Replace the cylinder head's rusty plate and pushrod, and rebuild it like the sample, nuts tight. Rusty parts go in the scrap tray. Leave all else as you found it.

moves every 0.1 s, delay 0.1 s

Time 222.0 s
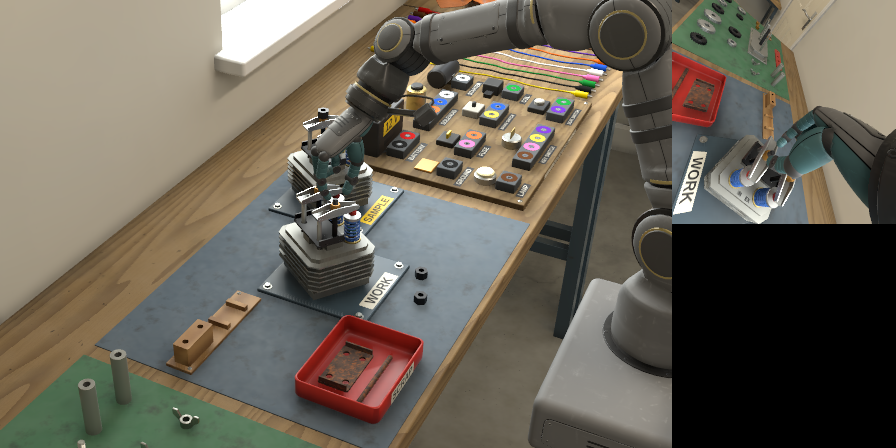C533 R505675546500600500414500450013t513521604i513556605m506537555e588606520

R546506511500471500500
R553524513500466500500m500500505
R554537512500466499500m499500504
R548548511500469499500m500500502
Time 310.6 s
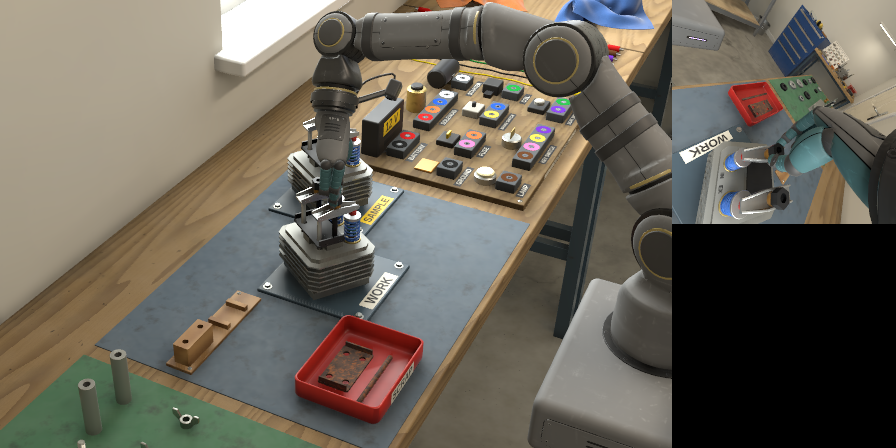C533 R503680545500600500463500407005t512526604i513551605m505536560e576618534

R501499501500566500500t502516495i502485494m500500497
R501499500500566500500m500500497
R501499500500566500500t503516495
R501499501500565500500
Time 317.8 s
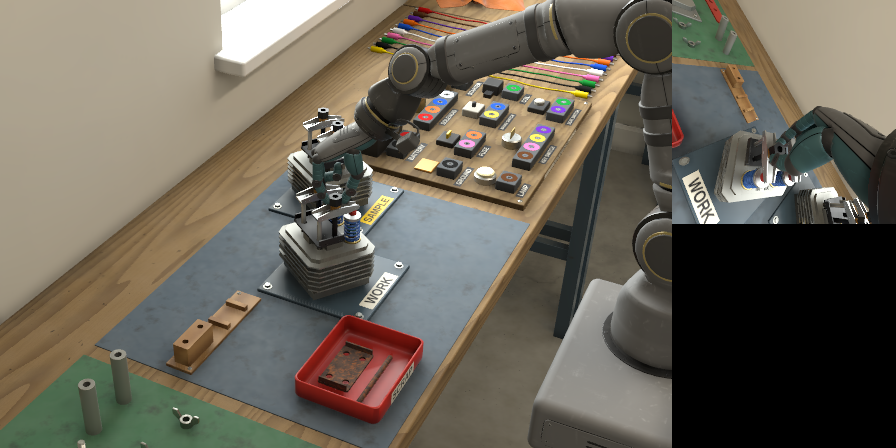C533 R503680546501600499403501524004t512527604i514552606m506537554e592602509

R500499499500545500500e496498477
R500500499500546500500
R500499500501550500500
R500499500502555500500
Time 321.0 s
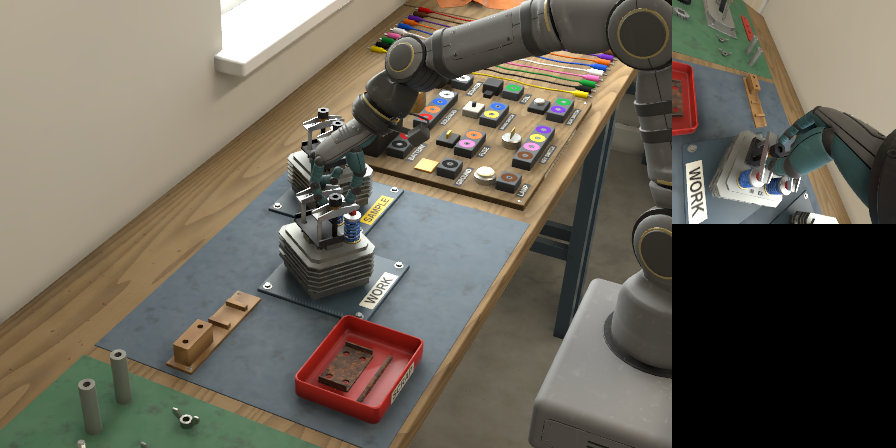C533 R503680545500600501406501466014t513520605i513559605m505536562e589605520

R500500501499437500500
R501500501499442500500
R501501501500451500500
R501501501500465500500
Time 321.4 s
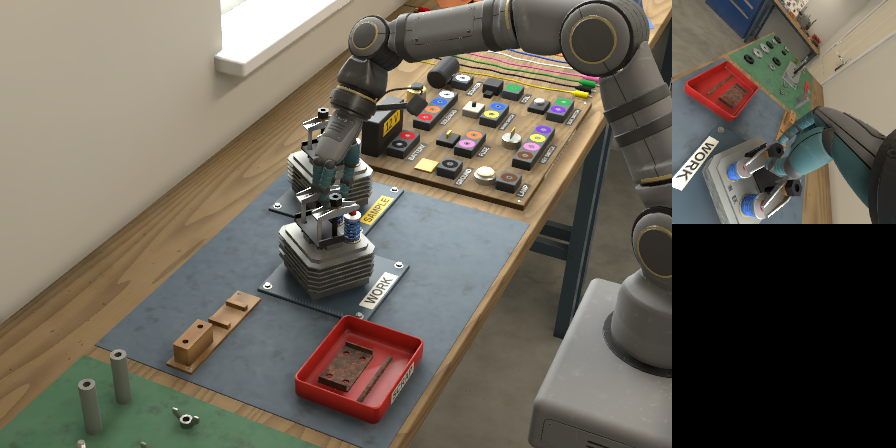C533 R503680546500600500451500413014t513520605i513559605m505536562e580616532

R500500500500480500500
hold
hold
hold
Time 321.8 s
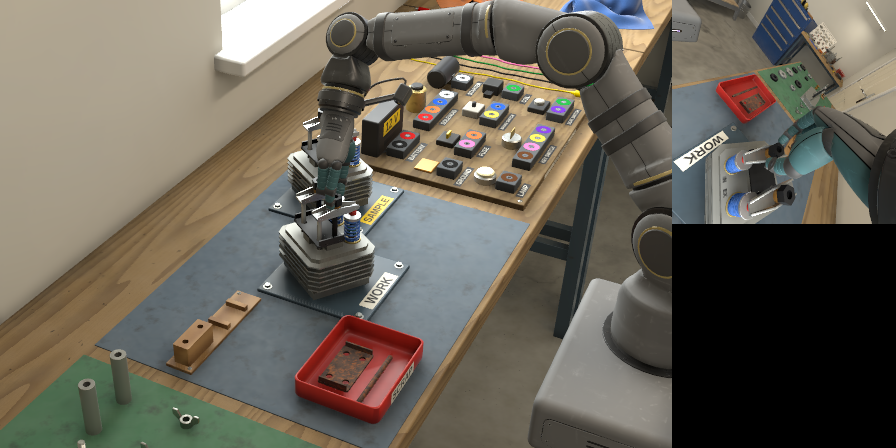C533 R503680546499600500467500406014t513520605i513559605m505536562e576619535

R500500501500497499500t500503500i500498500
R500500501500495499500t500505500i500495500
R500500500500496500500t500505500i500495500
R501500500500502500500t500505500i500495500
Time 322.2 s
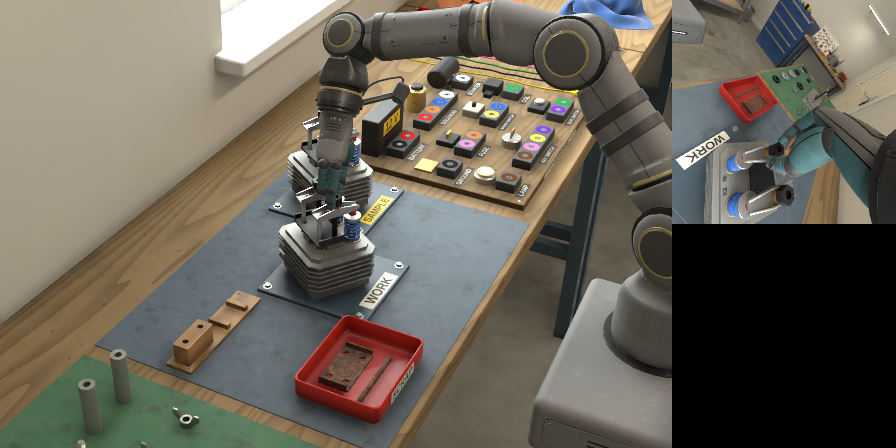C533 R503680546500600500471500404009t513524605i513555605m505536562e575620535

R501499500500512500500t500505500i501495500
R500499500500523500500t499500500i501494500
R500499500500538500500t501506498i501494498
R500500500500552500500t502516494i502485494m500500498
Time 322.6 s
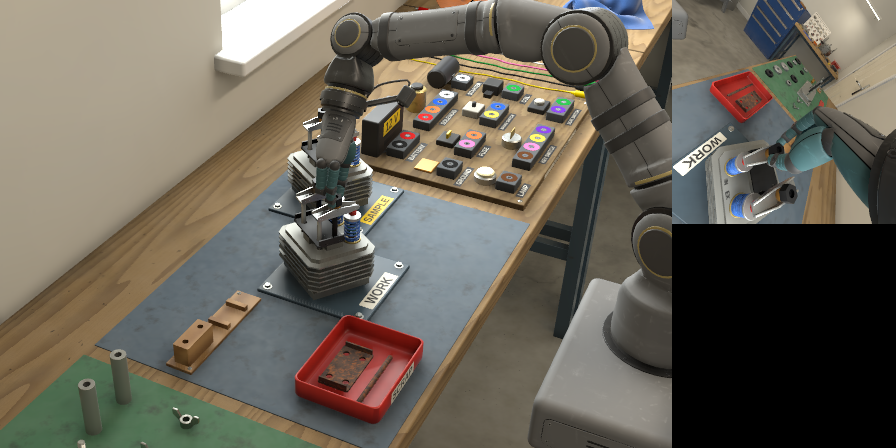C533 R503680545500600500450500414006t512525605i513551606m505536563e579615532

R501500501500561500500t504526489i504478489m500500497
R501499500500564500500t504527488i504476488
R501499501500565500500m500500497
R501499500500564500500m500500497
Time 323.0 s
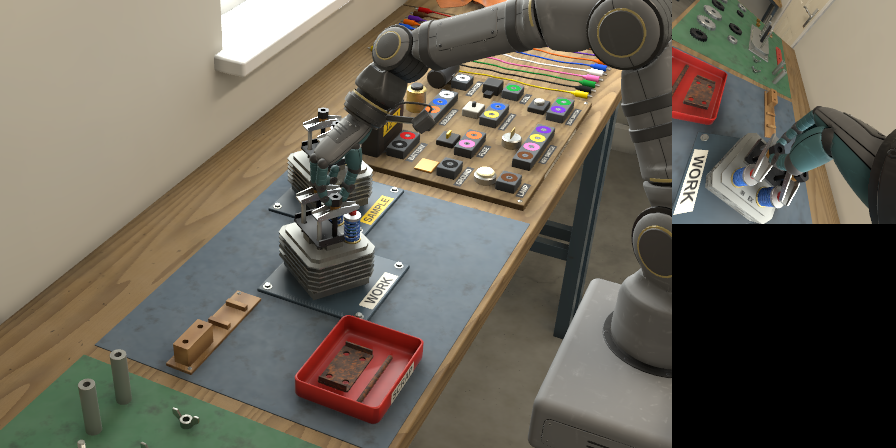C533 R503680546501600500404501471003t511528604i514551605m505536559e590605519

R501499500501557500500i504476488
R500499500501550500500t506525489m500500497
R500500500501545500500e500496474
R500500500500544500500
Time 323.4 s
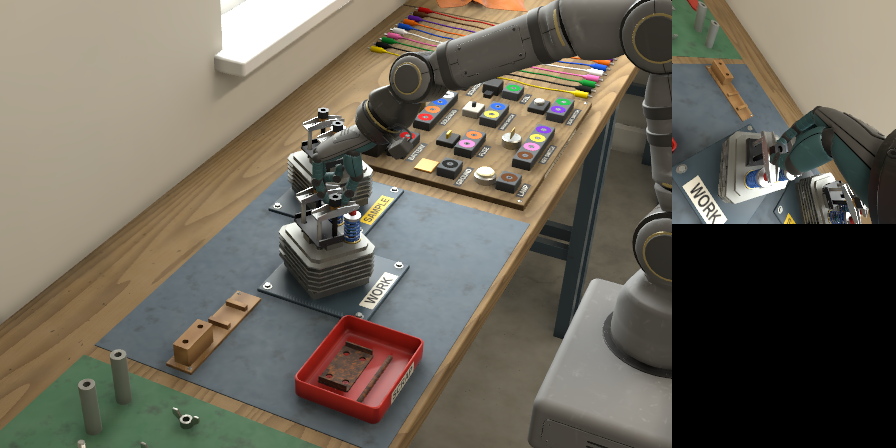C533 R503680546501600499406501535003t512528604i513551605m505537556e593601508

R500499500500544500500m500500498e491501478
R500499501501545500500
R500499501502547499500
R500499501502549499500t507525489m500501498
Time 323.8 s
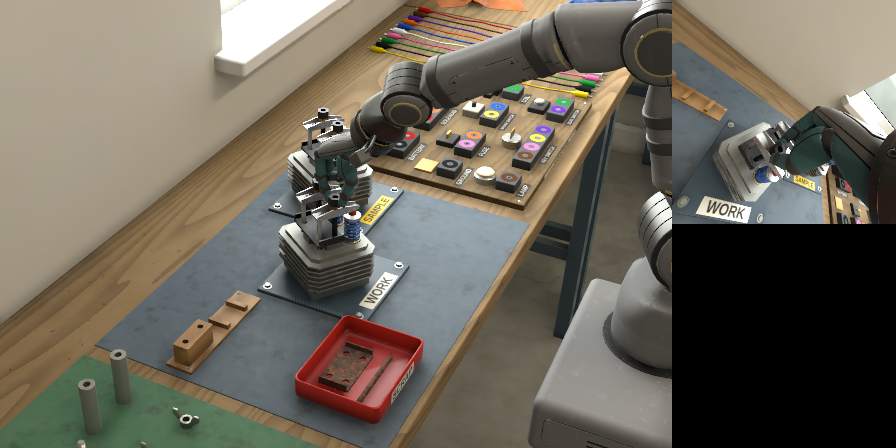C533 R503680545499600498437501578003t511528604i513552605m505537554e589602502

R500499501502548499500
R500499501501545499500
R500499501501540499500
R501499501500536499500
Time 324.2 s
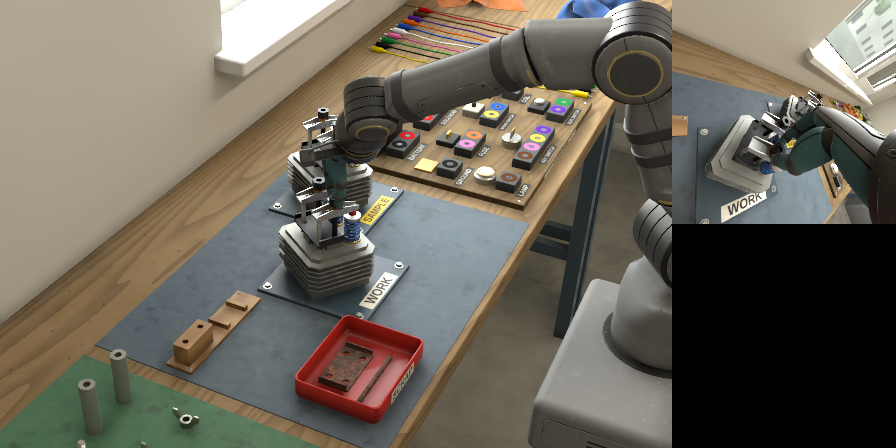C533 R503680545500600499487500599003t509528604i514551605m505538553e579606498

R501499500501531500500t510526489
R501499500500525500500
R501499500500516500500t513526489
hold
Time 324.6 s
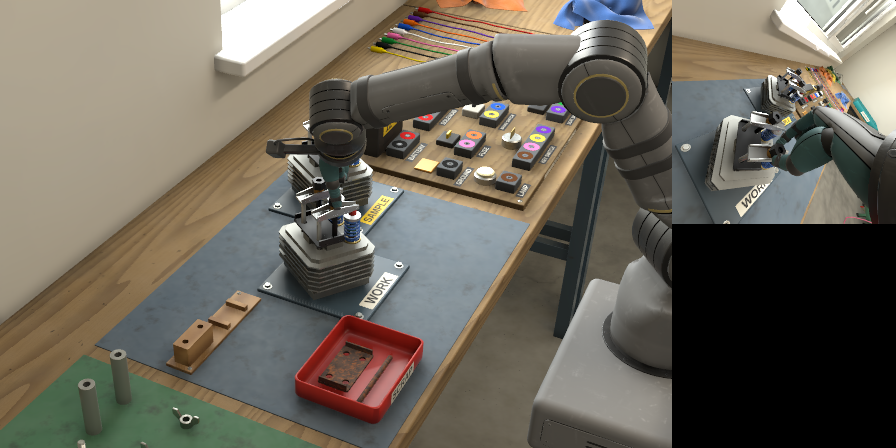C533 R502680546499600500519500598003t507528604i514551605m505538553e572610497

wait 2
R501498500t511519493i502483493
Rt503506499i500495499
R501497500t500499500i500501500
R502495500t500499500i500501500
R501490500t501498500i500501500
